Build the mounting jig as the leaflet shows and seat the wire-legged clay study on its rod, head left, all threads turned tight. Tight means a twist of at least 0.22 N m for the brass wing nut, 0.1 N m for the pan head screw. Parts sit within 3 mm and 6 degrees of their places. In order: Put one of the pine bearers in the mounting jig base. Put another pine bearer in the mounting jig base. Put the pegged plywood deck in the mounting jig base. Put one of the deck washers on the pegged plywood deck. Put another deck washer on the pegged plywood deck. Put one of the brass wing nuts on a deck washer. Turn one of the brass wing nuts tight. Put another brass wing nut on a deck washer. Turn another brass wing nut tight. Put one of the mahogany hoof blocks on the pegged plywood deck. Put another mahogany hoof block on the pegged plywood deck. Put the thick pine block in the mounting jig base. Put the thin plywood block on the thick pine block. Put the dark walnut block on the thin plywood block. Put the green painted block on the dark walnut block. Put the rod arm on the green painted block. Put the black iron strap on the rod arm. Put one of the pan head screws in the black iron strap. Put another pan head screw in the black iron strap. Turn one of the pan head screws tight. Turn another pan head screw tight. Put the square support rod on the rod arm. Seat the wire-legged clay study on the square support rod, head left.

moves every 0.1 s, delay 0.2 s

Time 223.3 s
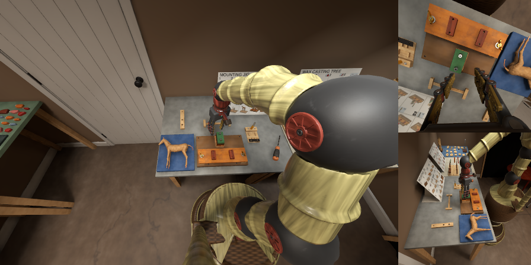C558 R519662358501600499421500438054e540533274 E500558

R470507522501456501500
R470508522501455500500
R470509522501455501500
R469510522501456501500
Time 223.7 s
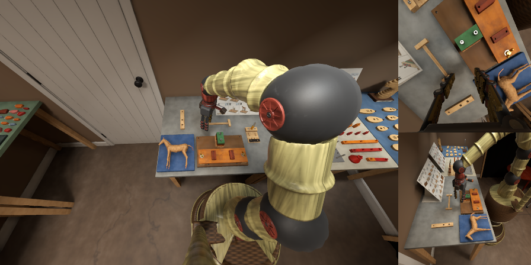C558 R508665366501600499466499406051e534537285 E500558

R470511522501456501500
R470511522501455501500
R470511522501455501500
R470510522501455501500
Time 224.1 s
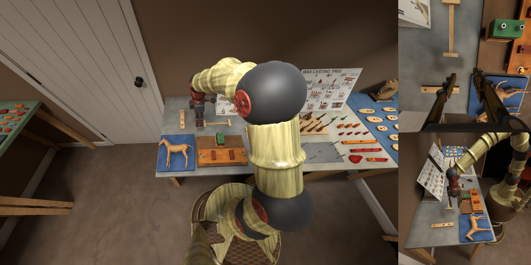C559 R494670376501600499538499407046e527543295 E500558

R470510522501456501500
R470511522501456501500
R471513522501456501500
R471516521501457501500
